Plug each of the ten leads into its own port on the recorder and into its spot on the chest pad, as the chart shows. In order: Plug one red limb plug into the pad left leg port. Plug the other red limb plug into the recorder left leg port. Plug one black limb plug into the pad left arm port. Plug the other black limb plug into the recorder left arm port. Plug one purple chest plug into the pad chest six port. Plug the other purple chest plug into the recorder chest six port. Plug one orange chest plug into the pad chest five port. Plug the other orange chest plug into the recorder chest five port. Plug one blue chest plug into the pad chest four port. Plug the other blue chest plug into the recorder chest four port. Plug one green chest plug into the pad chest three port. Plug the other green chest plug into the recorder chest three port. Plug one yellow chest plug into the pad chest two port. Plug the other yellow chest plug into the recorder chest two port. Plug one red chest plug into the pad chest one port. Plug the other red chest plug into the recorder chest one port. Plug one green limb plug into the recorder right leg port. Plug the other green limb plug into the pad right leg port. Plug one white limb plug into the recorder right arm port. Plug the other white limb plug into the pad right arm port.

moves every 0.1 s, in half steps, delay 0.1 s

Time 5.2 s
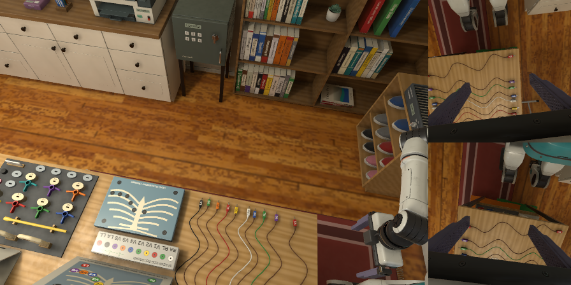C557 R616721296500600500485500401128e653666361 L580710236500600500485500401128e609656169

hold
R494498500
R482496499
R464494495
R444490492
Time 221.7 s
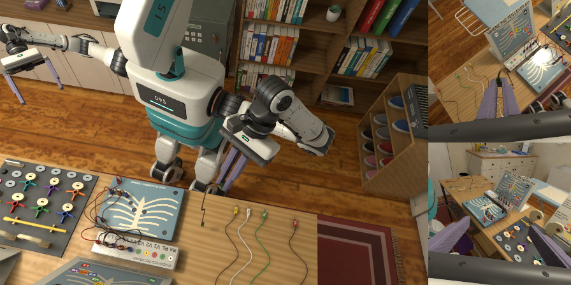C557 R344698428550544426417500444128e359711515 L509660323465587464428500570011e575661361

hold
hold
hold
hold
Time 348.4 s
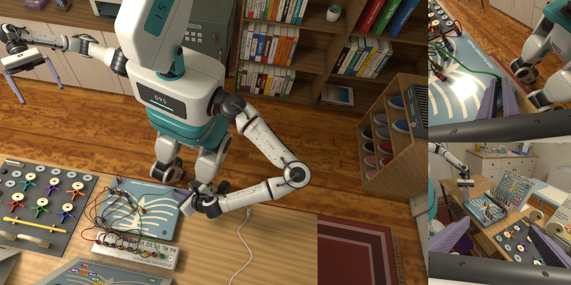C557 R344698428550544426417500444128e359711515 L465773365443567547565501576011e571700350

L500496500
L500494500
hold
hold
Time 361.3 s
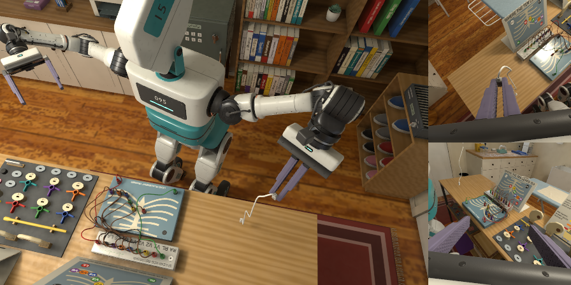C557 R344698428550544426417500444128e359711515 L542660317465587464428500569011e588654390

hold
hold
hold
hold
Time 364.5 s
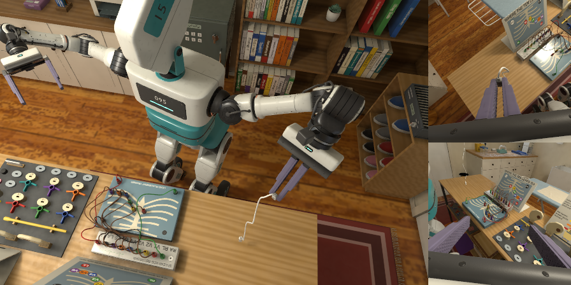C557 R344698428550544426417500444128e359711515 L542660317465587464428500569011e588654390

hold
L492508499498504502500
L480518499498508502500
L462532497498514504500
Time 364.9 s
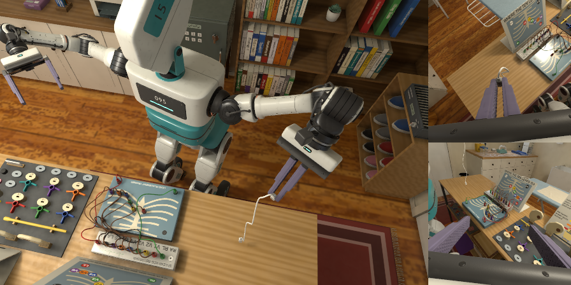C557 R344698428550544426417500444128e359711515 L540661317464586464430500571011e588655390

L444546496498520506500
L432558493495524508500
L424566494493528508500
L420568496493530510500
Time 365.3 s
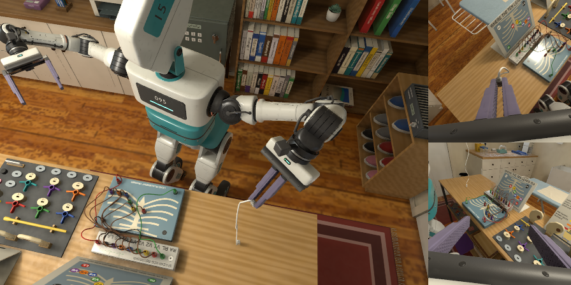C557 R344698428550544426417500444128e359711515 L528672316455583468441500581011e590663385

L422568500495530510500
L424570502497530510500e495570456
L423570506497530510500e498544478
L425570510497528510500e502518498
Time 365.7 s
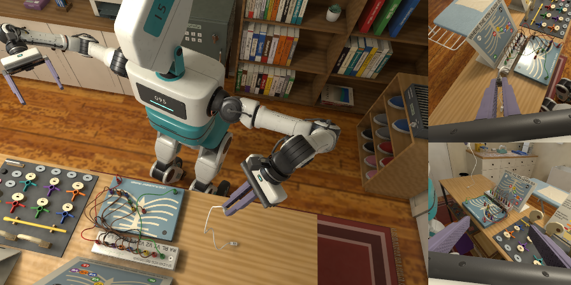C557 R344698428550544426417500444128e359711515 L510687316443579477461500592011e590679375

L427572513497528510500e502506502
L429572513497528510500
L429572513497528510500
L431572511499526510500
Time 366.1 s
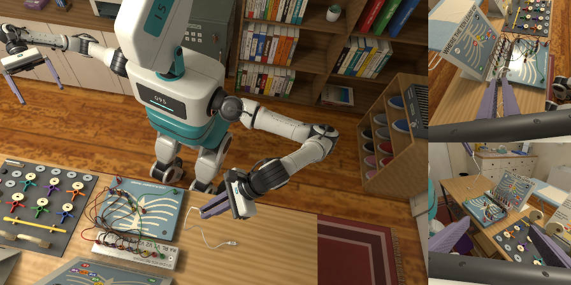C557 R344698428550544426417500444128e359711515 L494703319434574488482500598011e590682374

L433576509499524508500
L439580507500518506500
L445582508500512504500
L452584504
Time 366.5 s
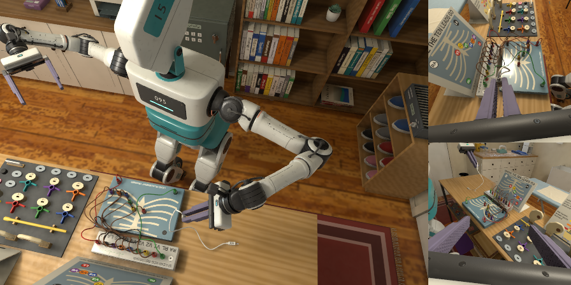C557 R344698428550544426417500444128e359711515 L480720321429571500499499600011e586690366

L458586495
L465582479
L473576462
L478568444
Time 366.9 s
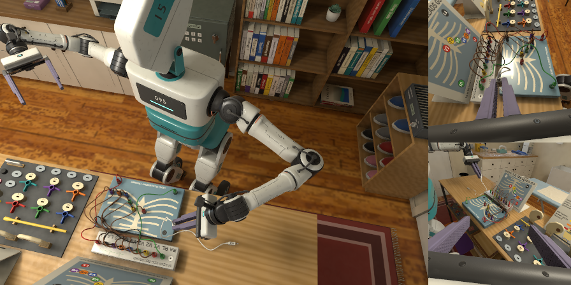C557 R344698428550544426417500444128e359711515 L471739318429570501501499600011e581700361

L483564435
L489558439
L492554447
L495546460
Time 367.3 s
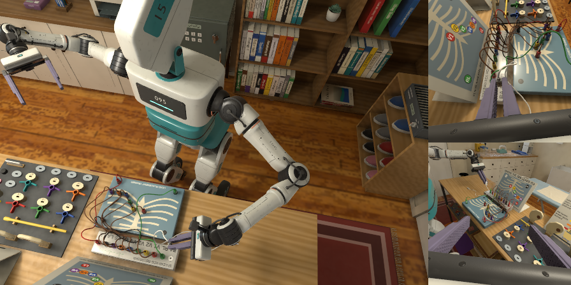C557 R344698428550544426417500444128e359711515 L467752305429570501501499600011e572712355

L496538474
L499526486
L499516492
hold
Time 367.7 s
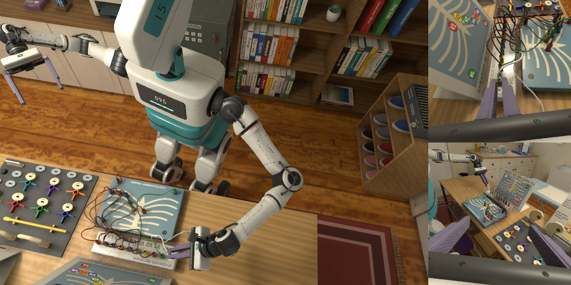C557 R344698428550544426417500444128e359711515 L467760300429570500500500600011e568716353

hold
hold
L502504498
L504510496500500502500
L504516496
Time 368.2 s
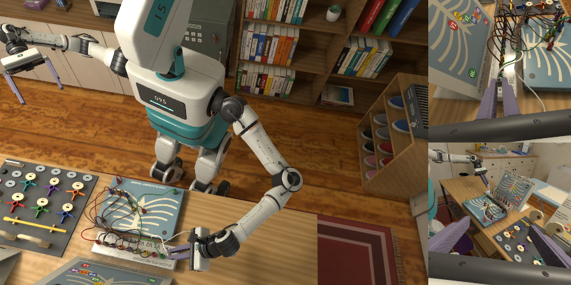C557 R344698428550544426417500444128e359711515 L467761300429570500500500600011e567717353

L504516496498500502500
L500516498
L498512500
L496512500
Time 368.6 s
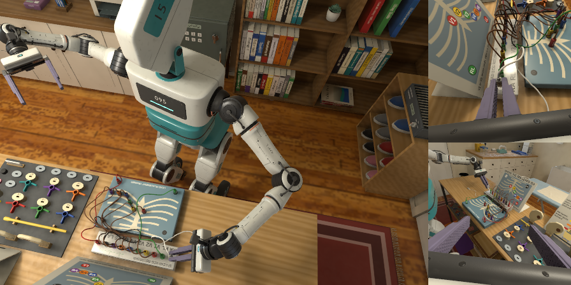C557 R344698428550544426417500444128e359711515 L467764299428569500500501600011e568718354

L496514500
L496516500
L500518500
L500524500
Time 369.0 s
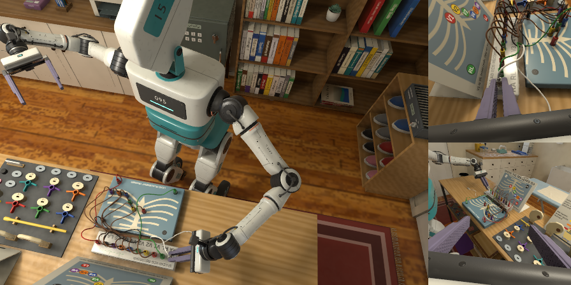C557 R344698428550544426417500444128e359711515 L467766299428569500500501600011e567719354

L502526500
L502526500
L502528500
hold
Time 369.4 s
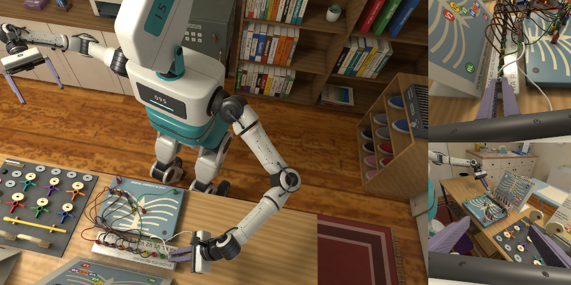C557 R344698428550544426417500444128e359711515 L467769299427568499500501600011e567720354

hold
hold
L502508500
L502496500
L502494500
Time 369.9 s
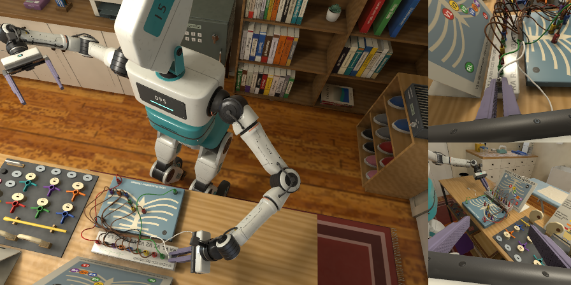C557 R344698428550544426417500444128e359711515 L467769299427569500500501600011e567720354

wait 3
L502498500
L502500500500500500510
L502502500500500500509
hold
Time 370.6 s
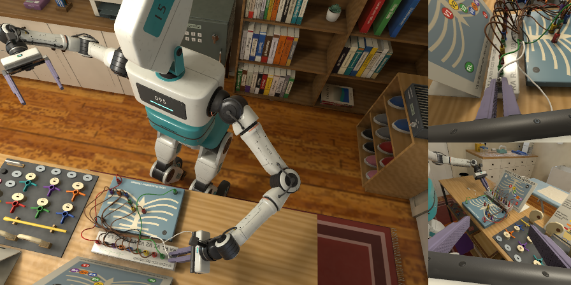C557 R344698428550544426417500444128e359711515 L467769299428569499500501600011e567720354

hold
hold
hold
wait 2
L504496500
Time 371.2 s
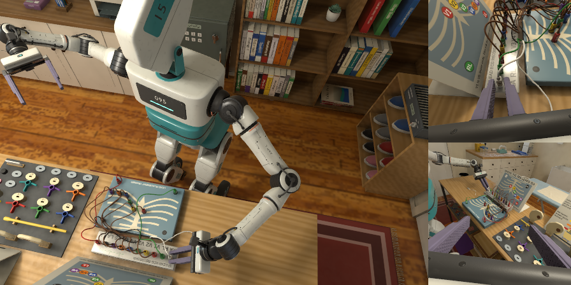C557 R344698428550544426417500444128e359711515 L467769299428569500500501600020e567720354

L510490499
L518482499
L524474502
L530466500
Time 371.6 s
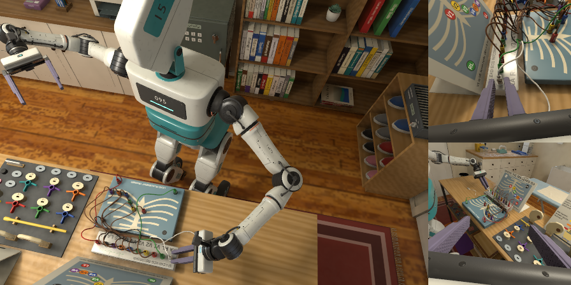C557 R344698428550544426417500444128e359711515 L470766299428569500500501600020e568719355

L532460500
L532448500
L528434500
L524422500
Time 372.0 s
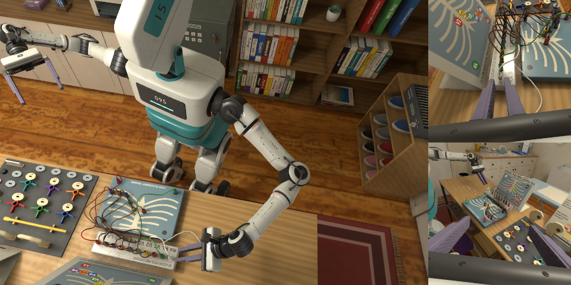C557 R344698428550544426417500444128e359711515 L477756299428570499500501600020e573713356

L520416501502502498500
L522428504501500492500
L526450506501500486500
L531478510502502478500
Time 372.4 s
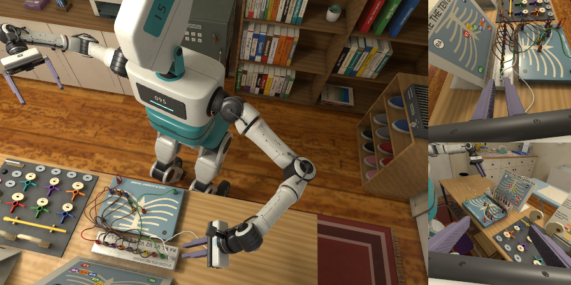C557 R344698428550544426417500444128e359711515 L482740300431572499500501600020e576706356

L535502513500502470500
L539518517501502466500
L541524517501502464500
L543524517501500464500
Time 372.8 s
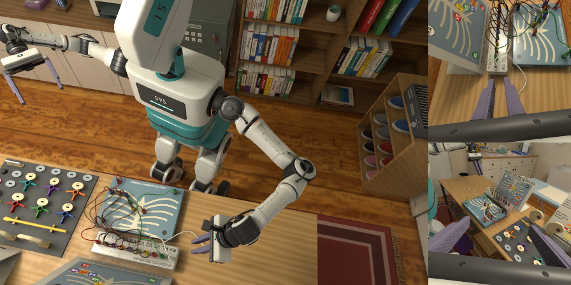C557 R344698428550544426417500444128e359711515 L490741303449586501501500600020e575703354

L543524515499500464500
L543524515499502464500
L543524515501502464500
L541526515501502464500
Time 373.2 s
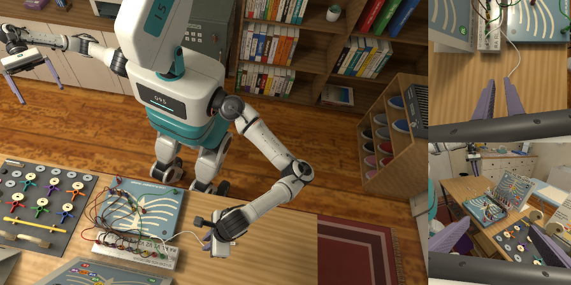C557 R344698428550544426417500444128e359711515 L499746306474597500502500600020e572703352

L539528515501500464500
L539528515499500462500
L539526515499502464500e481498485
L539524515501502464500e483490485
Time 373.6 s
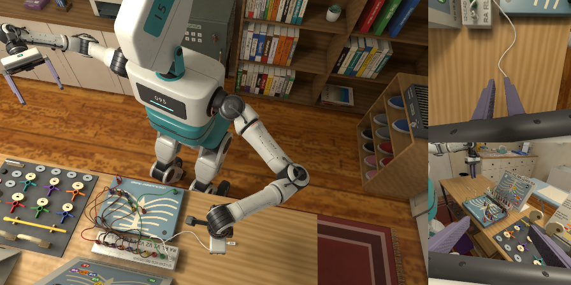C557 R344698428550544426417500444128e359711515 L508752309502600500502500600020e568704349

L539524513501500464500e483488485
L539524513499500464500e479494484
L537524513499502464500e479494484
L533526513499502464500e475492482
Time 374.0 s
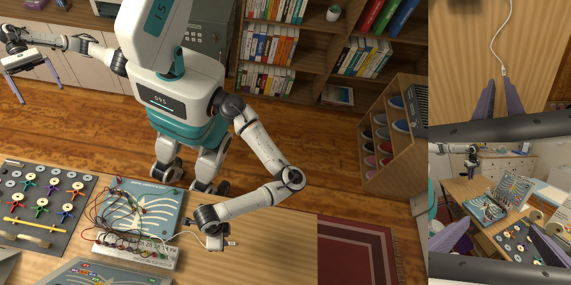C557 R344698428550544426417500444128e359711515 L517757312529596499503500600020e565702346

L529528510499500464500e470482478
L522530506499500466500e458480473
L516530503499500466500e454482472
L512530503500502468500e446486472
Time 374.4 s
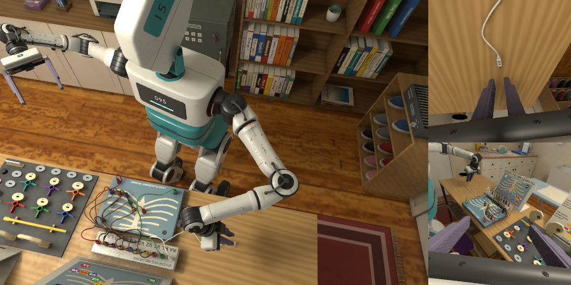C557 R344698428550544426417500444128e359711515 L522763314553585498503500600020e558699341

L508526501500502472500e448492476
L504518498499500482500e463500485
L504512500499500490500e479500492
Le488498495
